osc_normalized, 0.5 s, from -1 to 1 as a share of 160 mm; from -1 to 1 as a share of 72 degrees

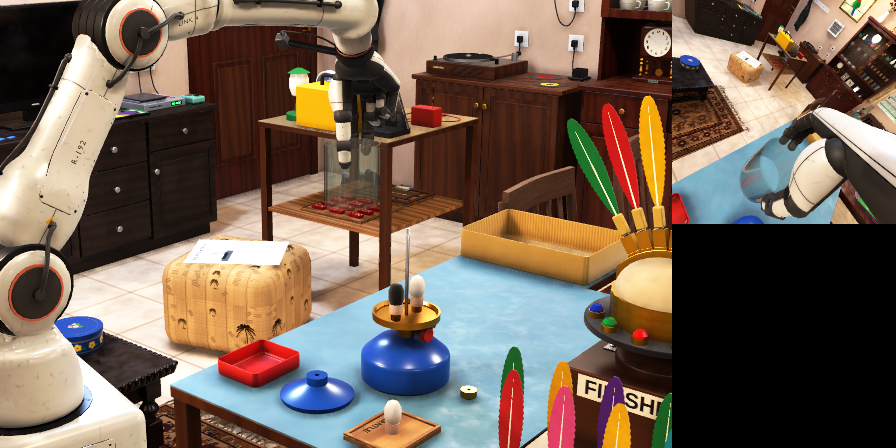R 735 172 1160, 0 -1 -100, 76 65 -1, 94, tips 21 7 177, 34 123 178, 9 123 178, -14 60 79, -31 59 72. Camera -313 -1223 1549, 56 78 -29, 81 -59 0

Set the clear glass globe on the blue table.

[-0.005, 0.058, -0.684, 0.001, 0.004, 0.036, -0.16, 0.000, 0.000, 0.000, 0.000, 0.000, 0.000, 0.000, 0.000, 0.000, 0.000, 0.000, 0.000, 0.000, 0.000, 0.000]
